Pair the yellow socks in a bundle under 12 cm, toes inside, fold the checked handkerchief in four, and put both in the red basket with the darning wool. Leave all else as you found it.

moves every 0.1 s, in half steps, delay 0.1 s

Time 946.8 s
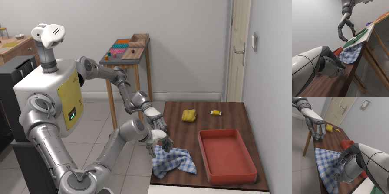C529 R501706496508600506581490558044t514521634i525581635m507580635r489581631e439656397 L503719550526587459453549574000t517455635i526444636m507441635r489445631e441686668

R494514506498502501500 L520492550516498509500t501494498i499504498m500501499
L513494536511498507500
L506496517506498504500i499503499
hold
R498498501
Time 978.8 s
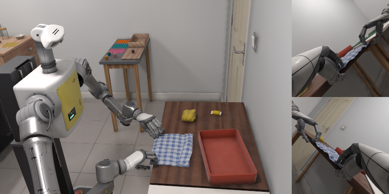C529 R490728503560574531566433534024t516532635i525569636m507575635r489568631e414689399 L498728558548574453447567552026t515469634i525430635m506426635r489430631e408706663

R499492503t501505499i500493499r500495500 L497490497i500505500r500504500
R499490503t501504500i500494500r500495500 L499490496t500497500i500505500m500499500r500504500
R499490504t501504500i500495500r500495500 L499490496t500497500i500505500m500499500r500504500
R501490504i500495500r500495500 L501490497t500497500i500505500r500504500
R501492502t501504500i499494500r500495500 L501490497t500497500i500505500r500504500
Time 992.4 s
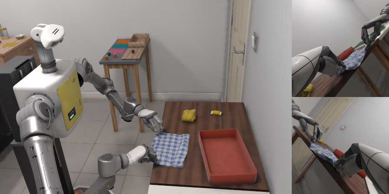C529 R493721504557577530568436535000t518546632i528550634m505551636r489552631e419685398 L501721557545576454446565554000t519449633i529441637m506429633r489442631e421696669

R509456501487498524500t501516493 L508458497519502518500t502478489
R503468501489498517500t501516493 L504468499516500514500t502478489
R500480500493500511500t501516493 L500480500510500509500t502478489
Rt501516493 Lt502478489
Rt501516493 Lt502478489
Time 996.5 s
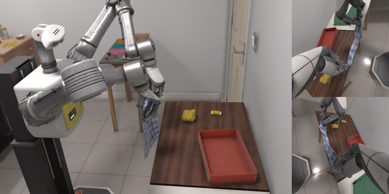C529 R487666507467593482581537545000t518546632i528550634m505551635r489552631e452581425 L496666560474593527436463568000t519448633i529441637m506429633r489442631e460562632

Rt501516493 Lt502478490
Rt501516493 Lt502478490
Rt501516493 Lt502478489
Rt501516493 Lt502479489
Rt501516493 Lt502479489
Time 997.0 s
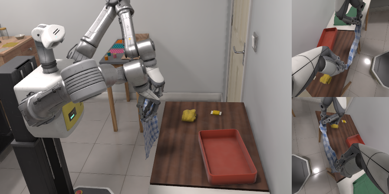C529 R487666507467593482581537545000t518546632i528550634m505551635r489552631e452581425 L496666560474593527436463568000t519448633i529441637m506429633r489442631e460562632

Rt501516493 Lt502478490
R498500501t501516493 L496500499t502478490
R498514501t501516493 L496514499t502478490e518514502
R497532499t501516493 L497534499t502478489e533532509
R497564499t501516493 L500566500t502479489e555560516
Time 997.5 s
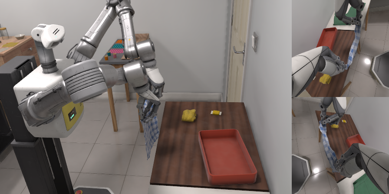C529 R487668507467593482581537545000t518546632i528550634m505551635r489552631e453582425 L495668560474593527436463568000t519448633i529441637m506429633r489442631e461563632

R500592500t501516493 L500592500t502479489e568584518
R500610500t501516493 L500608500t502478490e574598516
R502612499t501516493 L503612501499500498500t502478490
R518604496502500495500t501516493 L518606498496500495500t502478490
R542592491507500489500t501516493 L540594494490500491500t502478489
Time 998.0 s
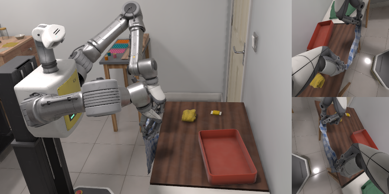C529 R488692507467593482581538545000t518546632i528550634m505551635r489552631e462596426 L496692560474593528436462567000t519448633i529441637m506429633r489442631e477582635

R571572485509500484500t501516493 L569574490487500488500t502479489
R589554481510500481500t501516493e509564484 L590554489484500486500t502479489
R598536482510500481500t501516493e507548489 L600536487484500486500t502478490
R598524482509500484500t501516493e508538497 L600526487486500486500t502478490
R596512482506500487500t501516493e511530507 L595514487490500489500t502478490
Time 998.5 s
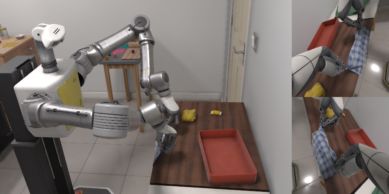C529 R509708504479597489585524548000t518546632i528550634m505551635r489552631e467613423 L517708556483597517434476571000t519448633i529441637m506429633r489442631e486601636

R596504482505500490500t501516493e514518516 L595506487493500492500t502478489
R596500482503502490500t501516493e516512522 L595500487495500493500t502478489
R594498483504502492500t501516493e518508527 L595498485495500493500t502478489
R594496483504500492500t501516493 L595496485495500493500t502478489e523514453
R592494484t501516493 L591496486t502478489e523518453
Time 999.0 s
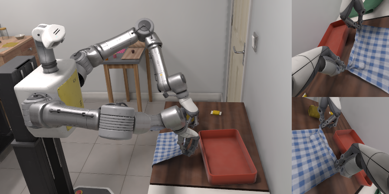C529 R536710500485599492586517548000t518546632i528550634m505551635r489552631e471617428 L544710552489599512433484572000t519448633i529441637m506429633r489442631e492604625

R574496488502500495500t501516493 L571498489497498497500t502478489e519516459
R552494492t501516493 L552496492t502478489e516514467
R526494495501502496500t501516493 L526496497499500496500t502478489e510510480
R508494499t501516493 L508496497t502478489
Rt501516493 Lt502478489
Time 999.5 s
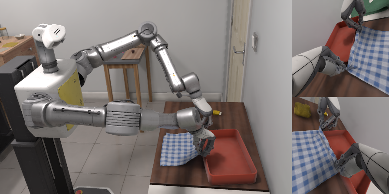C529 R548710498487599493586514548000t518546632i528550634m505551635r489552631e474618433 L556710551490599510432486572000t519448633i529441637m506429633r489442631e495606619

Rt501516493 Lt502478489
Rt501516493 Lt502478489
Rt501516493 Lt502478489
R487496500500498500500t501516493 L487496500t502478489
R473492501500494500500t501516493 L472492504500504500500t502478489
R450486503500490500500t501516493 L449486506500506500500t502478489
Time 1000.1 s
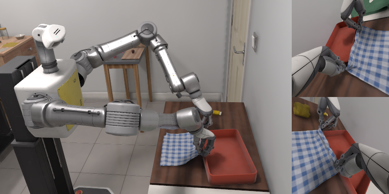C529 R547710498488599493586514548000t518546632i528550634m505551635r489552631e473618432 L556710550490599510432486572000t519448633i529441637m506429633r489442631e495606619

R427482505500488500500t501516493 L426482508499510498500t502478489
R415484505500486500500t501516493 L410484509500512500500t502478489
R409488507501486502500t501516493e474486465 L404490511501510502500t502478490
R413500506499490503500t501516493e480490473 L408502510501508504500t502478490
R417512505498494505500t501516493e486504479 L414512508503506503500t502478489
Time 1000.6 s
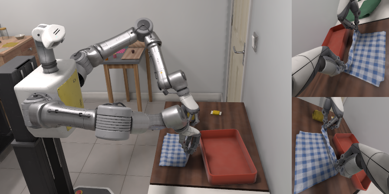C529 R528706499489599492580513558000t518546632i528550634m505551635r489552631e466614422 L536706553492599511438486578000t519448633i529441637m506429633r489442631e488604634

R421524505496496506500t501516493e493516486 L418524508504504505500t502478489
R424530506496498508500t501516493 L422530507506502506500t502479489
R427532505496500508500t501516493 L426532508t502479489
R434532505t501516493 L432532506504500505500t502478490e502528510
R453534504497500503500t501516493 L449534506t502478490e505526502
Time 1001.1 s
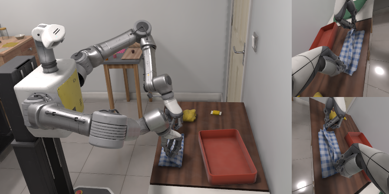C529 R511712500486598489579518559000t518546632i528550634m505551635r489552631e464618418 L518712555490598515441482579000t519448633i529441637m506429633r489442631e487610639

R475534503t501516493 L474536503503500503500t502478490e509528497
R494532500t501516493 L496532499t502478489e512528491
R501530497t501516493 L502530499t502479489
R501520497t501516493 L502518499t502479489
Rt501516493 L498508501t502479490
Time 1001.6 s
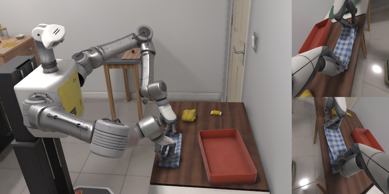C529 R505721501484598487578520559000t518546632i528550634m505551635r489552631e465626418 L512721555487598517441479578000t519448633i529441637m506429633r489442631e489616639

Rt501516493 Lt502478490
Rt501516493 Lt502478490
Rt501516493 Lt502478490
R504492499t501516493 L504492499499500498500t502479489
R512480498502500499500t501516493 L514480497497500497500t502479489
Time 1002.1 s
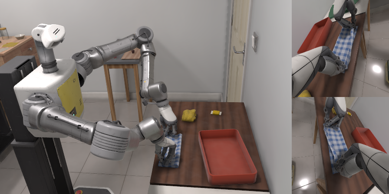C529 R505722501484598487578520559000t518546632i528550634m505551635r489552631e465627418 L512722555487598517441479578000t519448633i529441637m506429633r489442631e489618640

R526462495504500494500t501516493 L532462495494502496500t502479489
R540448492505502492500t501516493 L548448491492502495500t502478490
R558446490505502492500t501516493 L564444488494502494500t502478490
R571454489t501516493e507460519 L574454488t502478490e508450463
R581466488503500497500t501516493e515460531 L583466487497502499500t502478489e516452443
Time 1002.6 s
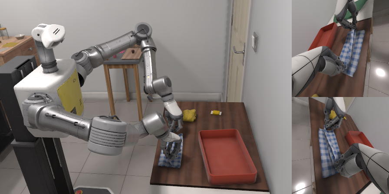C529 R513713500488599491580515559000t518546632i528550634m505551635r489552631e464621417 L521713554491599512441485579000t519448633i529441637m506429633r489442631e488611639

R584474486t501516493e520468537 L584474486t502479489e519454434
R572480489t501516493 L572480489499500498500t502479489e517466436
R552486490t501516493 L554484491t502478489e513484455
R524496496498500501500t501516493 L524496496t502478490e511510483
R496510499t501516493 L494510500502500499500t502478490e508526504
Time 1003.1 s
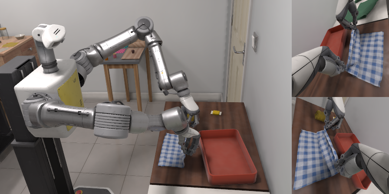C529 R532707497489599492580514559000t518546632i528550634m505551635r489552631e467613424 L541707551491599511442486580000t519448633i529441637m506429633r489442631e491601626

R472524506496500501500t501516493 L472526506505500502500t502478490e507530508
R458538507495500504500t501516493 L457538505506500504500t502478489e507534508
R451544507496500506500t501516493 L451542505506500504500t502479489e507534508
R450544508496500506500t501516493 L447544506505500502500t502479489e506536511
R451534507t501516493 L451534507505500502500t502478490e503532514
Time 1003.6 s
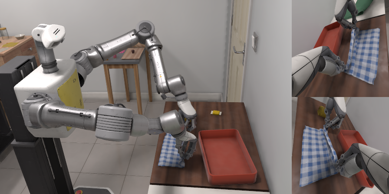C529 R527714498486598489579518558000t518546632i528550634m505551635r489552631e468617424 L535714551489598515442482579000t519448633i529441637m506429633r489442631e492608628

R456524507499500503500t501516493 L455524506t502478490e500528517
R456516507t501516493 L457516505t502478490e498522513
R458512507t501516493 L458512507t502479489
R460510506t501516493 L460510506t502479489
R465508504t501516493 L465508504t502479489
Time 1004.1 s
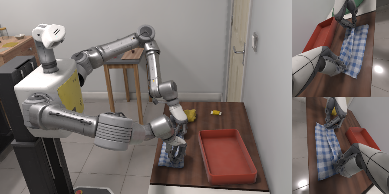C529 R516720499484598488579520558000t518546632i528550634m505551635r489552631e467623421 L524720553488598517442479579000t519448633i529441637m506429633r489442631e491614634

R477504502t501516493 L475504503t502478490
R489500500t501516493 Lt502478490
Rt501516493 Lt502478490
R498498501t501516493 L498500501t502478489
Rt501516493 Lt502479489
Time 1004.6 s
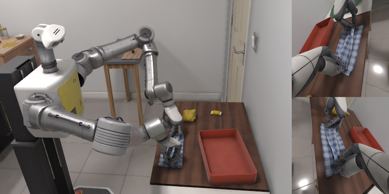C529 R511722500484598488579520558000t518546632i528550634m505551635r489552631e466625420 L519722554488598517442479579000t519448633i529441637m506429633r489442631e490617636

Rt501516493 Lt502479489
Rt501516493 Lt502478490
Rt501516493 Lt502478490
R494498500501502497500t501516493 L494498500497500499500t502478490
R487498500502502495500t501516493 L485498501495498498500t502479489
R479500501505502492500t501516493 L478498504494496494500t502479489
R475498501507504491500t501516493 L476498504491496493500t502479489
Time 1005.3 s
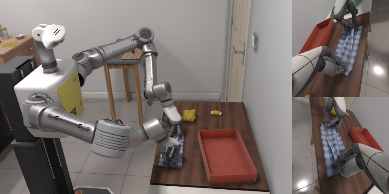C529 R510721500486598489580518557000t518546632i528550634m505551635r489552631e466626418 L518722554489598514441482579000t519448633i529441637m506429633r489442631e490618638

R477498500507504491500t501516493 L476498504491496493500t502478490
R483498500505504492500t501516493 L480498503492498495500t502478490
R487500500t500511495i495494497m501497497r500504501 L486498503494498496500t501486493i493516494r500497500
Rt498497500i497507501m501510500r500513501 Lt498505499i496501498m500499501r500491500
Rt497484502i499518501m501519500r500517500 Lt496521501i497489499m500498502r500491500
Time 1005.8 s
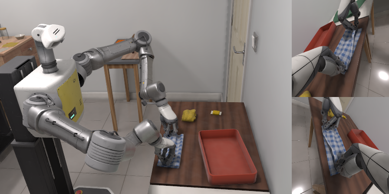C529 R506721501492599494582510556000t518546632i527552635m506552635r489554631e461633413 L513721555494599508438490578000t519449633i528440637m506429633r489440631e486625646

Rt497481503i500521502m500517500r500519501 Lt496523501i498488498m500498502r500490500
Rt497485502i500516500m500515500r500510500 Lt497520501i499485499r500491500
Ri499508499m500507500r500505500 Lt499508500i499493499
Rt500498500i499502499 Lr500497500
hold
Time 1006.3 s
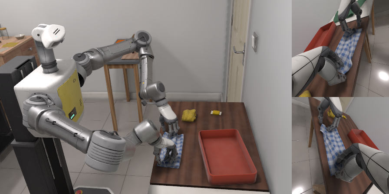C529 R506721501492599494582510556030t515527634i525573635m506574635r489573632e461633413 L513721555494600508438490578031t515473634i525426635m506426635r489426631e485625647

hold
Li500500501
hold
R497498499
L496500501
R495500498
R495500498 L495498504
R495500498
R495498498 L496498501
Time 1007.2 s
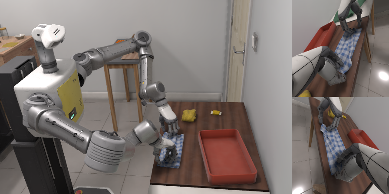C529 R505722500492599494582510556031t515527634i525574635m506574635r489574632e461633412 L513722555494600508438490578031t515473634i524426636m506426635r489426631e485625647

L496500501
R495498498
L497498503
R492498496501500497500 L493498505
R487498494502500495500 L490498508497500499500
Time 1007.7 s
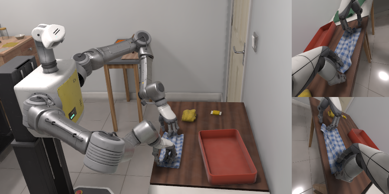C529 R504722500491599494582510556031t515527634i525574635m506574635r489574632e460633412 L513722556494600508438490578031t515473634i524426636m506426635r489426631e485625648

R483496489506500494500 L490496512494500496500
R480494486505500492500t500499500i500501500m500501500r500502500 L486494516494500494500
R478494487507500491500t499496500i500505500m500504500r500505500 L483494517491500493500
R481492488507500489500t499492500i500508500m500508500r500508500 L483494519491500493500t500501500i500499500m500499500r500499500
R481480488510500486500t498490500i500510500m500510500r500510500e463512469 L485486518488500491500t499504500i500496500m500495500r500495500
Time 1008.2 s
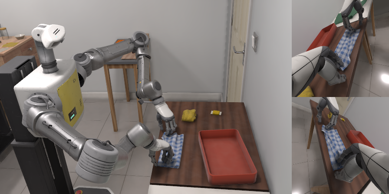C529 R501721498498600498583503556033t515526634i525575635m506576635r489576632e454637406 L510721559498600503438496578031t515473634i524426636m506426635r489426631e480628654

R481464488512500481500t500499500i500499500m500500501r500500499 L486476516485500488500t499507500i500492500m500492500r500492500
R482452492516494475500t500499500i499500500m500499500r500500499 L487456517479500484500t498510500i500490500m500490500r500490500
R488446496518490474500t500498500i500502500m500502500r500502500 L487440524474500480500i500492500m500492500r500492500
R505454509513480483500t499493500i500508500m500508500r500508500 L498424537479502482500t499505500
R523468523504468494500i500507500 L514416550488504490500
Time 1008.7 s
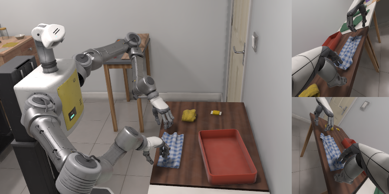C529 R498711496515598510580482558046t513519634i525582636m506581635r489582631e442641396 L508712563510599488439516577051t513482634i524416636m506416635r489415631e467632667

R539482533496462501500m500504500 L531414555497504499500
R545488535493462505500 L538420557504504505500e467392501
R541490536492462507500 L531434544
R538488535492462507500 L520452531505502502500
R538488535491462505500 L506474517
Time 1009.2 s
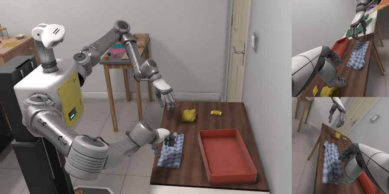C529 R507707504511599513558483580059t512514634i525588636m507588636r489589631e452627404 L514693575512598484442520579055t513484634i524414636m506414635r489413631e454613673

R538488535491464505500 L500488506503500501500
R532490529493470505500 L498498501
R524490519495480504500
R512494509498490501500
hold
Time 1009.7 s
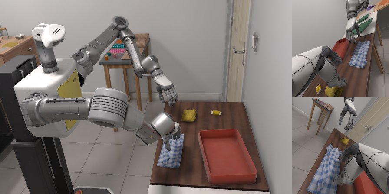C529 R515705512503600509534491594059t512514634i525588636m507589636r489589631e466603427 L516690578510598486442518579055t513484634i524414636m506414635r489413631e452608673

hold
R497498497500500500500
hold
hold
R496500499498506501500t500502500i500499500m500499500r500499500
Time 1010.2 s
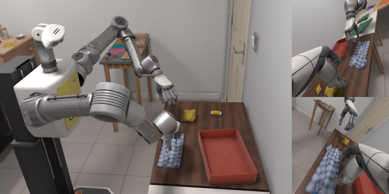C529 R516705512503600509532491594059t512514634i525588636m507589636r489589631e467602429 L515690578511598486442518579055t513484634i524414636m506414635r489413631e452608673

R494504496497512503500t501505500i500496500m500495500r500496500
R494508494495522504500t501509500i500492500m500492500r500492500
R494510494495530504500t502510500i500490500m500490500r500490500
R494510494496536506500t501505500i500495500m500495500r500494500
R493510492494536506500t501503500i500495500m500494500r500495500e498532482
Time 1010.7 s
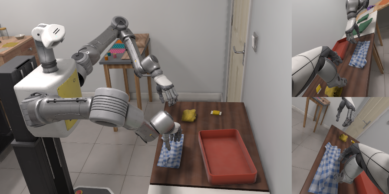C529 R515706511501600505545495589043t514522634i525581636m506581636r489581631e466606425 L515690578511598486442518579055t513484634i524414636m506414635r489413631e452608673

R493510492494536506500t500503500i500496500r500496500e501526491
R494510494494536506500t500503499m500498499
R493512492494536506500t500501500m500499500r500499500
R493512492493536505500t500501500i500499500m500499500
R493512492493536505500t500508499i500495499m500497500
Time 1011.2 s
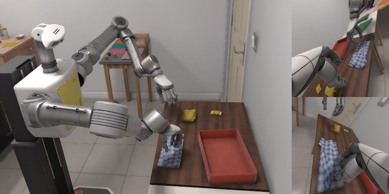C529 R514709509496600500572503570033t515526634i525575636m506575635r489575631e466613422 L515690578511598486442518579055t513484634i524414636m506414635r489413631e452608673

R494512494494536506500t500501500i501500500m500499500
R494510494494536506500i500501500m500501500
R493512492494534506500
R493516492493530505500m500501500e514506521
R496520495495522504500
